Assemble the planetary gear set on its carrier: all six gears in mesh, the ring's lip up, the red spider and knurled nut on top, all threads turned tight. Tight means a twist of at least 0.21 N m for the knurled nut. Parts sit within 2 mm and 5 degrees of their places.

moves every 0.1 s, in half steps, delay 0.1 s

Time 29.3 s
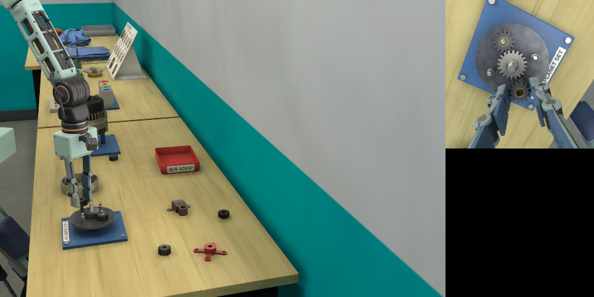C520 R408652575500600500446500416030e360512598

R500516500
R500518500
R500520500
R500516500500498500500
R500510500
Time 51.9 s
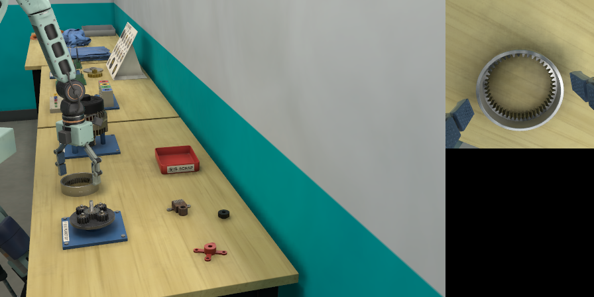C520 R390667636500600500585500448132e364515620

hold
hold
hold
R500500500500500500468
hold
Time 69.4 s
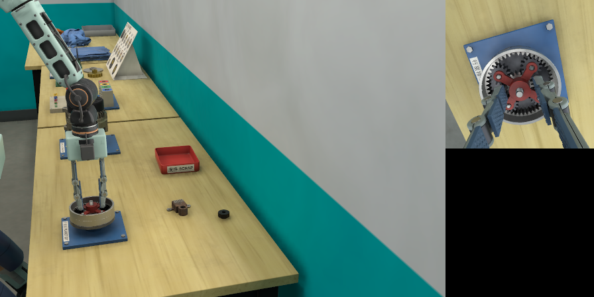C520 R415649571500600499596500528041e363509573

R524454505
R552468511500496500500
R579486518502494500505
R595504521502496500500
R599514523500494500500
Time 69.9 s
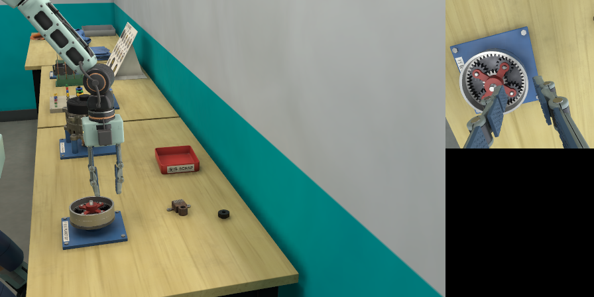C520 R431643574500600500595500531046e369511573

R599520525500492500500
R599522525500494498500
R599522523500494498500
R601522525500492498500
R601518525500492498500
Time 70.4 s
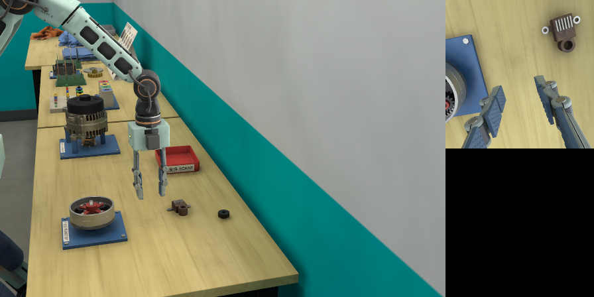C520 R458648581499600500593501537046e390525571

R599514525498492498500
R601514525498492498500
R601518525500494498500
R599520523500494496500
R595522523500494496500
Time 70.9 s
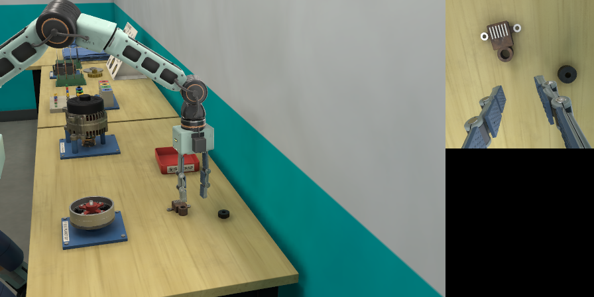C520 R485653587499600500590501543046e408545576

R583522520
R569522516500496498500
R546518510
R524516505
R510508501
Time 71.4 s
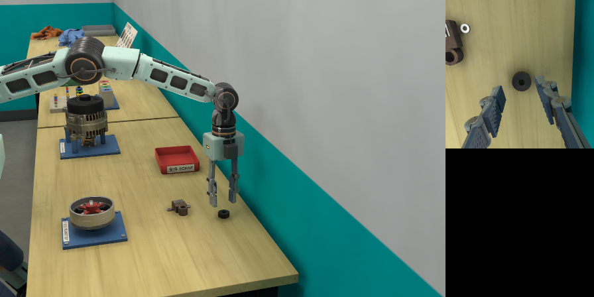C520 R501659591499600500589501546046e417564581

hold
hold
hold
R498514500
R496528500
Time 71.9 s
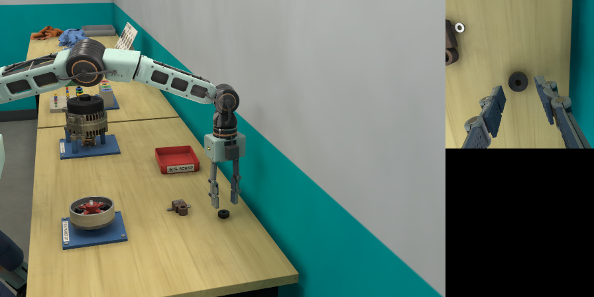C520 R501660591500600500589500546046e417565581

R496536500
R498534500
R500526500
R500516500
R500508500
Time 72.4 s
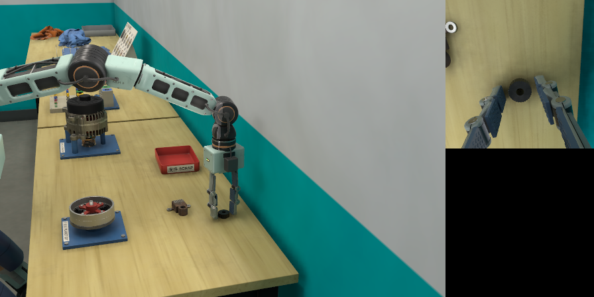C520 R501668591500600500589500546046e418568581

R500502500
hold
R500498500500500500471
hold
hold
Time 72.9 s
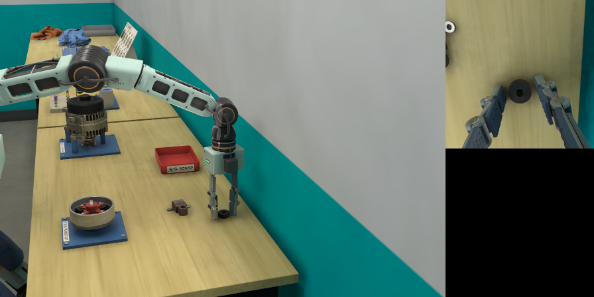C520 R501668591500600500589500546035e418568581

hold
hold
hold
hold
hold
R496488498
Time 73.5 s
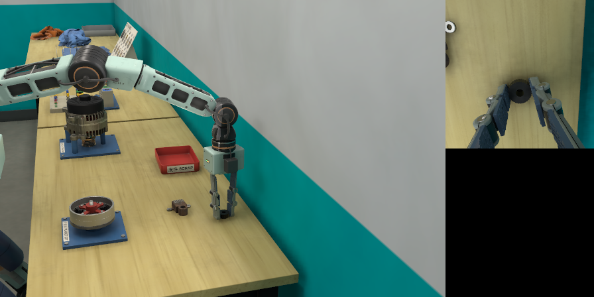C520 R501668591500600500589500546030e418568581

R486476495
R463464488500498500500
R435458483500496500500
R413458477500496500500
R403466475502496502500
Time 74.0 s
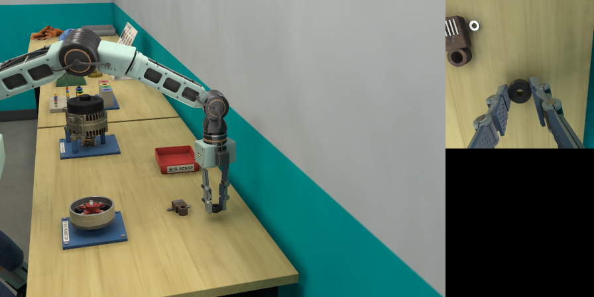C520 R490660588501600500588499547030e410548576

R399472475502494502500
R397474475500494502500
R397470477500494502500
R399468475500494504500
R399466473500494504500
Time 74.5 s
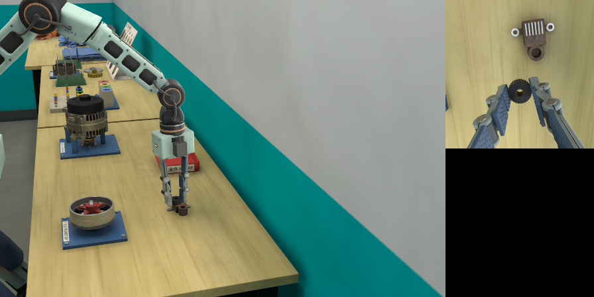C520 R463652581502600500586499552030e391526570

R401466473500494502500
R403468473500494502500
R401472475500494504500
R399478479502494504500
R399484479500494502500
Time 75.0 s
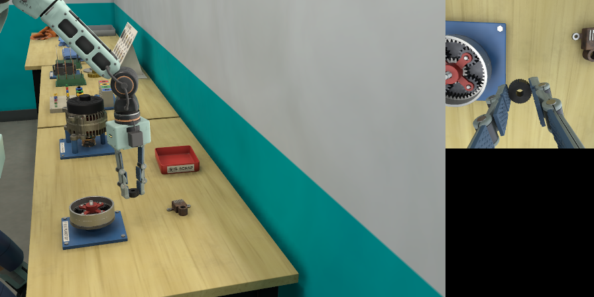C520 R436643574501600500582499557030e369512570

R409492483500496502500
R425498488
R452504491500498502500
R472508495
R488508497
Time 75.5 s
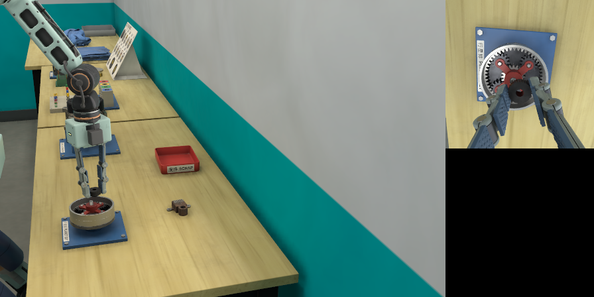C520 R416643571501600500581499559030e358507573

hold
hold
hold
R500504500
R500510500
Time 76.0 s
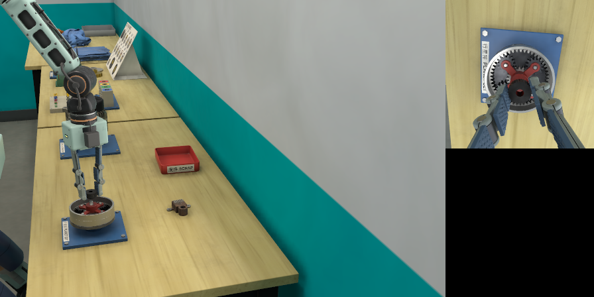C520 R415644570500600500581500559030e358507573

R500514500
R500514500
R500510500
R500508500
hold
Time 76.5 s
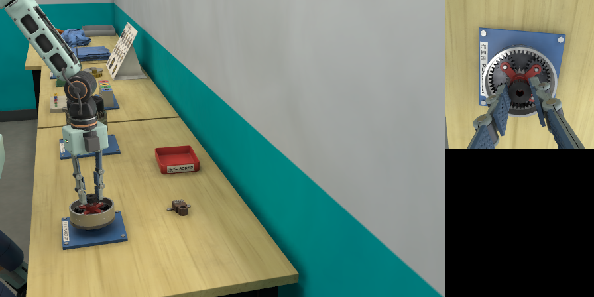C520 R415647570500600500581500559030e361508572

hold
R502502500502542500500
R502502500502586500500
R500502500500602500500
R500502500500606500500
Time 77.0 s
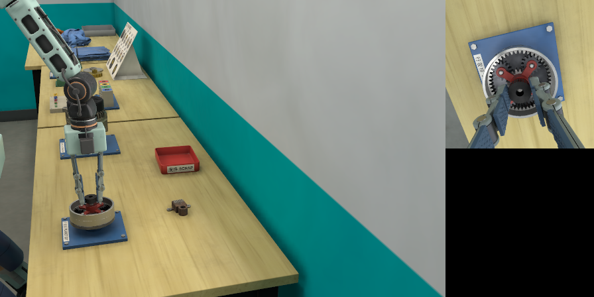C520 R415647570500600500599500513030e361508574

R500502500500606500500
R500502500500606500500
R500502500500604500500
R500502500500604500500
R500502500500606498500
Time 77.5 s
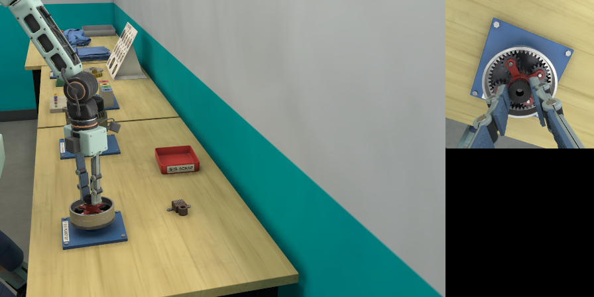C520 R415647570500600500566500425030e362507579

R500502500500606500500
R500502500500604500500
R500502500500604500500
R500502500500604500500
R500502500500602500500
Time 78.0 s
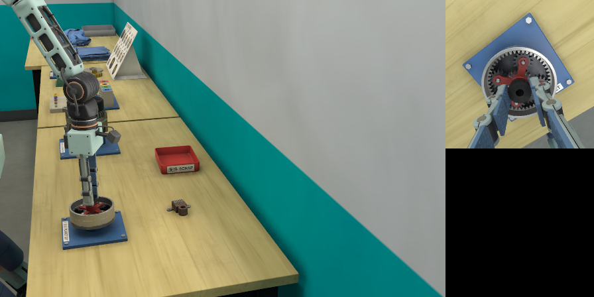C520 R415647571500600500483500402030e363507582

R500502500500602500500
R500502500500604500500
R500502500500606498500
R500500500500606498500
R500500500500604500500
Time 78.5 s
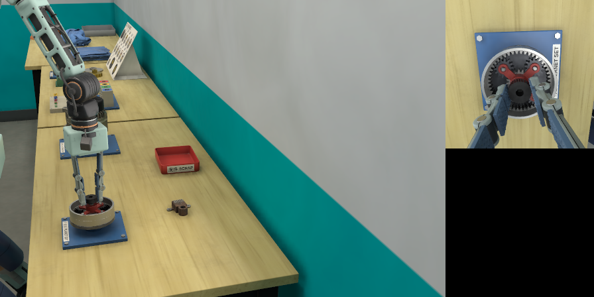C520 R415647571500600500405500468030e365508588

R500500500500602500500
R500500500500602498500
R500500500500604498500
R500500500500604498500e503502512
R500500498498602498500
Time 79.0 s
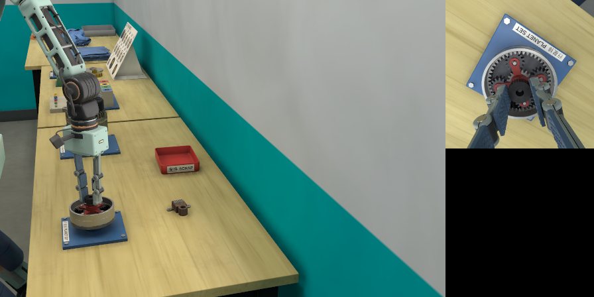C520 R415647571500600501420499561030e366508592

R500500498498604498500
R500500498498606498500
R500500498498602498500
R500500498498602500500
R500500498500604500500
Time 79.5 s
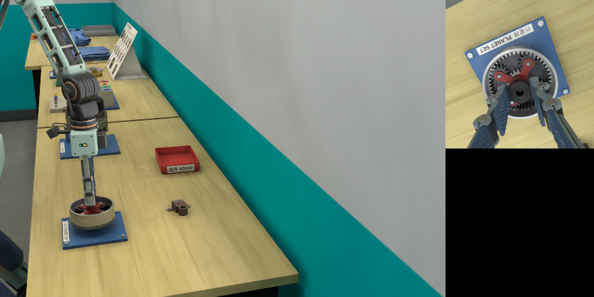C520 R415647571500600501506499600030e367509598

R498500498498596500500e512514543
R500500498498560500500
hold
hold
R500500498498500500500
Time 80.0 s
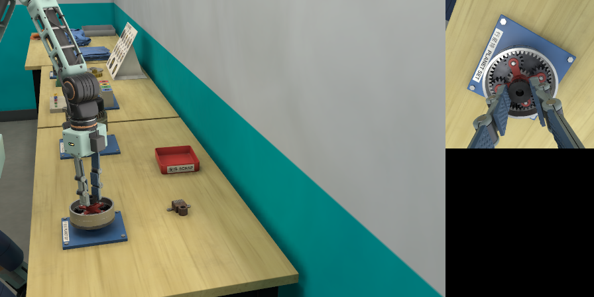C520 R415647571500600501550499587030e369511604

hold
hold
R500500498500494500511e504504508
R500500498500480500500e503506512
R498502498498444502500
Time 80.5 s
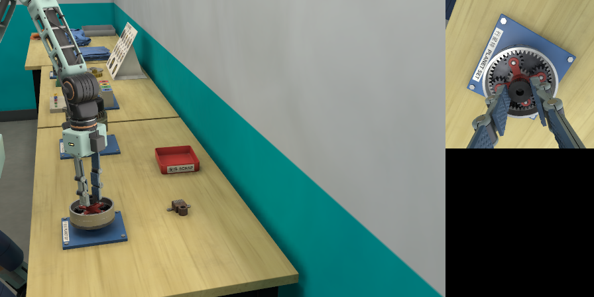C520 R415647570501600501548499588036e369511605

R498502502498410502500
R500500500500394500500
R500500500500390500500
R500500500500392502500
R500500502500392502500
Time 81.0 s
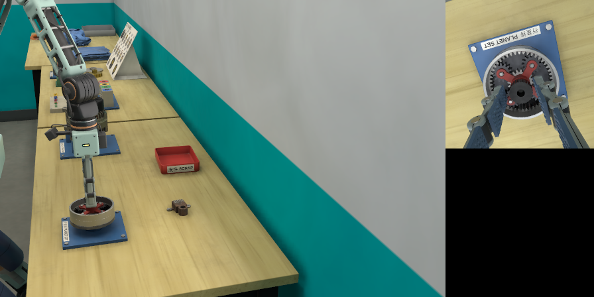C520 R415648570500600500454500589041e367509598

R502500500500390500500
R500500500500392500500
R500500500500392502500
R500500500500390502500
R500498500502394500500
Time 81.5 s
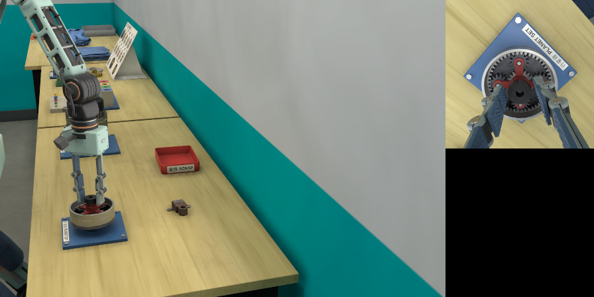C520 R415648570500600500400500507041e366508592

R500500500502392500500
R500500500500392500500
R500500500500390502500
R500500500500392502500
R500500500500392500500
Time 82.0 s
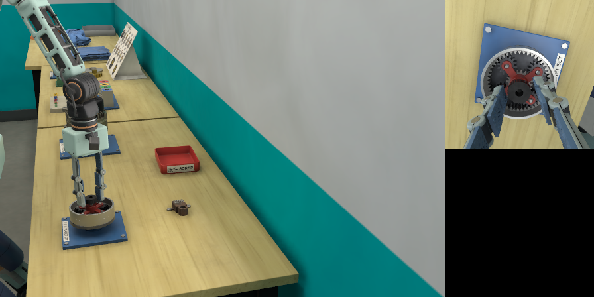C520 R415648570499600500442500418041e365508586

R500500500500392500500
R500500500500390500500
R502500500500390500500
R500500500500390500500
R500500502500390500500
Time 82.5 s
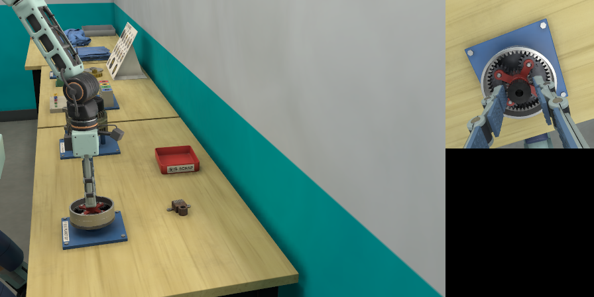C520 R415648570500600500540500409041e363507582

R500500500500392500500
R500500500500392500500
R500500500500392500500
R500500500498392500500
R500500500498392500500
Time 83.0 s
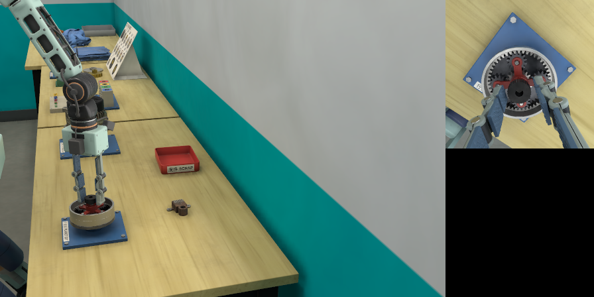C520 R415647570501600500599499487041e362507577

R500500502500392502500
R500500500500390502500
R500500500500392500500
R500500500500390500500
R500502500500392500500
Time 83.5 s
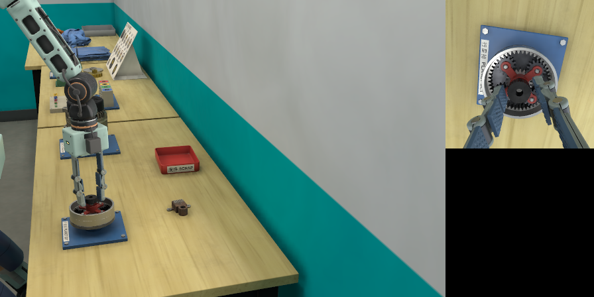C520 R415647570500600500563500578041e361508572

R500502500500394500500
R498500500500412500500e494504468
R498500502500432500500e493508452
R498502502500440500500e490520425
R502500500502452500500e486526419
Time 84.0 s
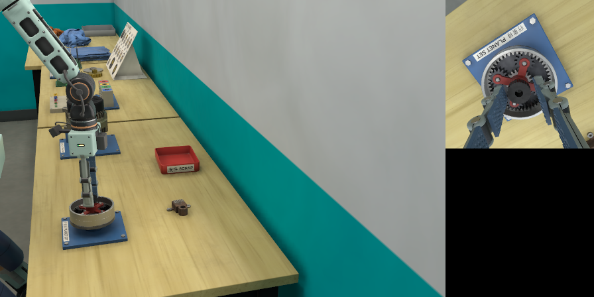C520 R415648571500600500489500599041e359510560

R502498498502476500500
Re497506484
R502500504500500500500
hold
R500500500500502500476
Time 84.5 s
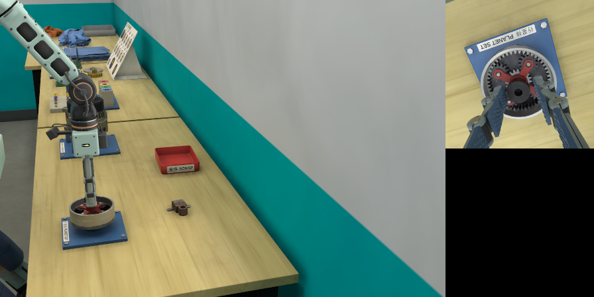C520 R415648571500600500478500598041e358513554

R500500500500508500500
R500500500500528500500e498502494
R500500500500566500500
R498500502500596500500
R498500502500606500500
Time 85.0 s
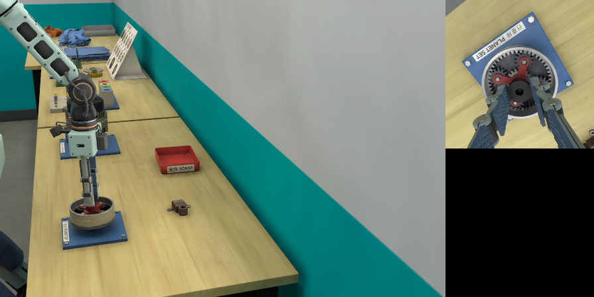C520 R415648570500600500521500598031e359512557

R498500502500610500500
R498500502500610500500
R500500504502612500500
R500500504500610500500
R500500504500610500500
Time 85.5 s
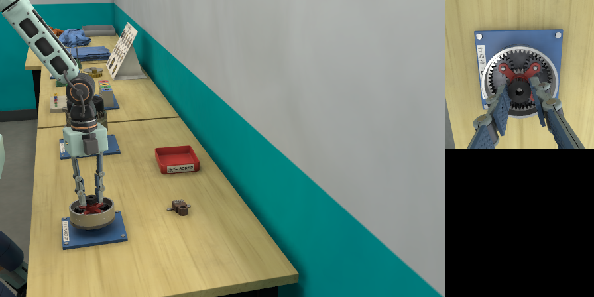C520 R415648570500600500595500533030e360509566

R500500504500612498500
R500500504502610498500
R502500504502610498500
R502500502500610498500
R502500502500610500500
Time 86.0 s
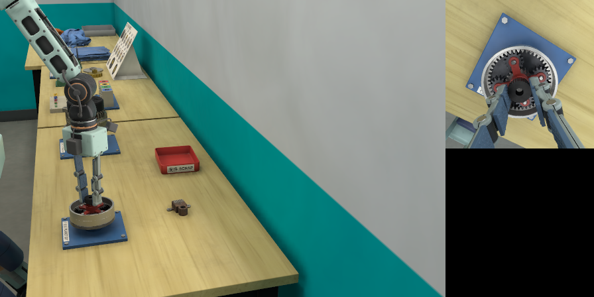C520 R415648570500600500577500436030e362508573

R502500502500610498500
R502500502500610498500
R502500502500610498500
R502500500500608500500
R502500500500610500500
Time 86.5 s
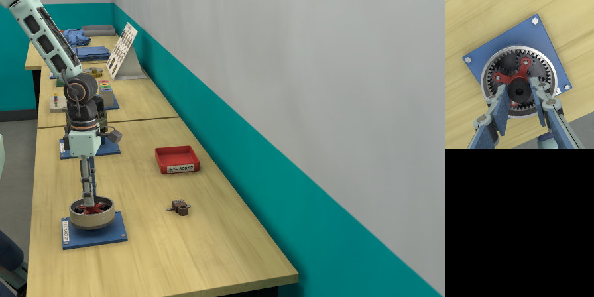C520 R415648570499600500484500401030e363508578

R502500500500610498500
R502500500500608498500
R502500498500608500500
R502500498500610498500
R502500498498608498500
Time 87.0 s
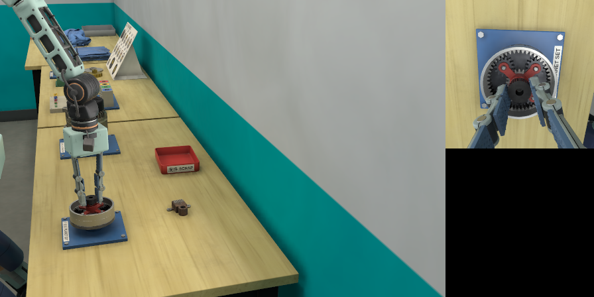C520 R415648571499600500407500463030e364508583

R500500498498608500500e501500510
R500500498500610498500
R500500496500610498500
R500500496500608500500
R498500498498610500500
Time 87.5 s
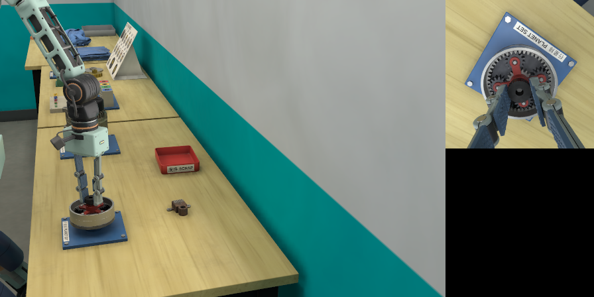C520 R415648571500600501420499559030e365508586

R498500498498610500500
R498500498500610500500
R498500498498608500500
R498500498498602500500
R496500498500580500500
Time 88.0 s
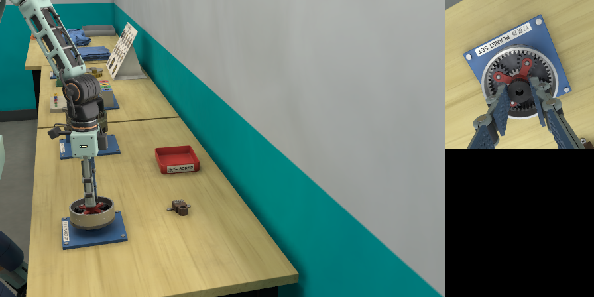C520 R416648571500600501499499600030e366508591

R496500498500566500500e507504528
R496500498498560500500e511508549
R496498498498542502500e512510547
hold
R496498500500504500500
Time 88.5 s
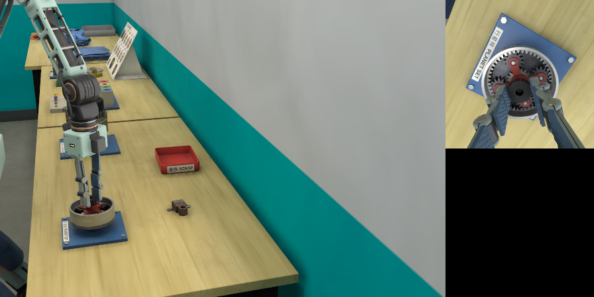C520 R416648571501600501550499587030e368510600

hold
R498498500500500502511
R498498498500494502500
R498498500500488500500e500502508
R498500502500462500500
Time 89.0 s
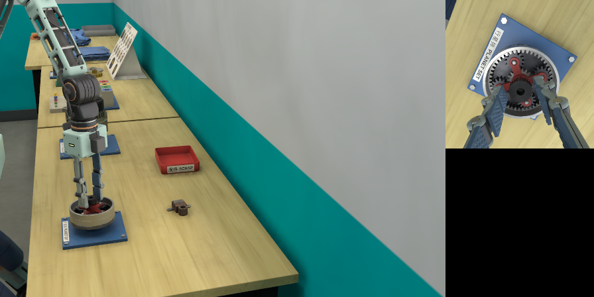C520 R415648570500600501547499588042e368510601

R498502502498422500500
R500500498500398500500
R500500500500392502500
R502500500500390502500
R502500500500392500500
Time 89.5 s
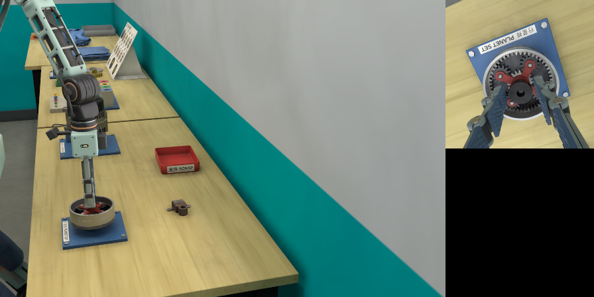C520 R415648570500600500461500592041e367509595

R500500500500392500500
R498500502500390500500
R500500502500390500500
R500500500500392502500
R500500500500390502500
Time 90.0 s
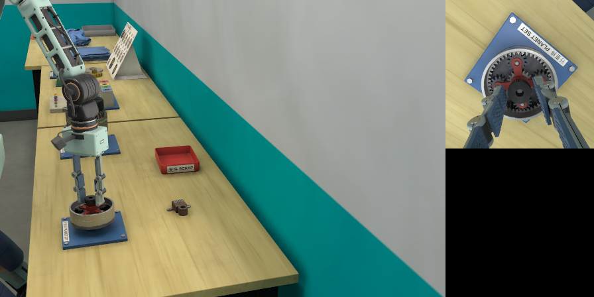C520 R415648571500600500401500515041e365508590

R500500500500392500500
R500500500500392500500
R500500500500392502500
R502500500500392502500
R500500500500392500500
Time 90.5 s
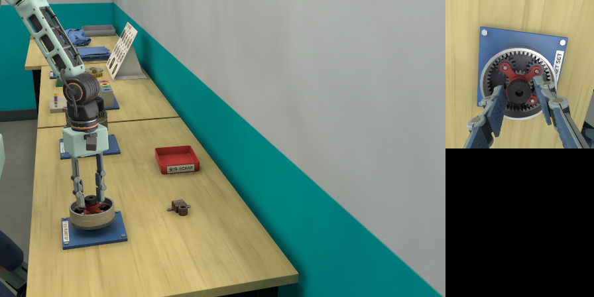C520 R415648570500600499436499424041e365508585

R500500500500390500500
R500500500500390502500
R500500500500392502500
R500500500500392500500
R500500500500392500500
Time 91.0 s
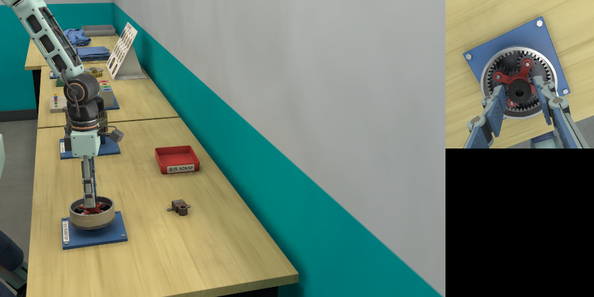C520 R415648570500600499532499405041e363508580

R500500500500390500500
R500500500500390502500
R500500500500390502500
R500500502500392500500
R500500500500392500500
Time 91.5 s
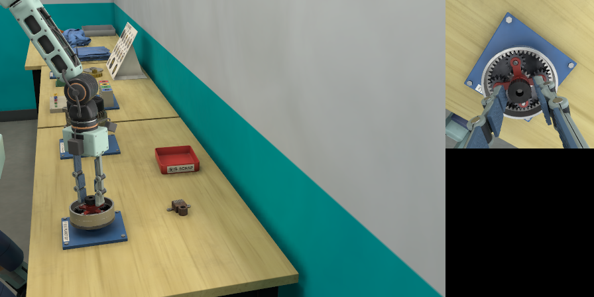C520 R415648570500600500595500469041e363508577

R500500500500392500500
R500500500500390500500
R500500500500392500500
R500500502500392500500
R500500500500392500500
